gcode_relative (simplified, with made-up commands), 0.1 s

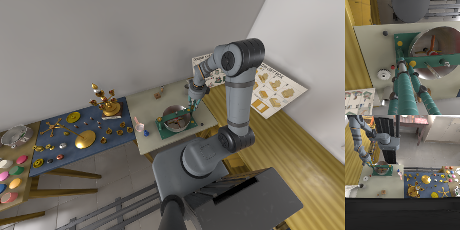R 395 -171 164, 0 0 -100, -64 77 0, 27. Base. Head -22 58. Camera 3 142 823, 49 -20 -85, -37 -93 0

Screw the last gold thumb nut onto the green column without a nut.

G91 G1 X0.0 Y0.0 Z0.0 A0.0 B-0.1 C-11.0 S11.9
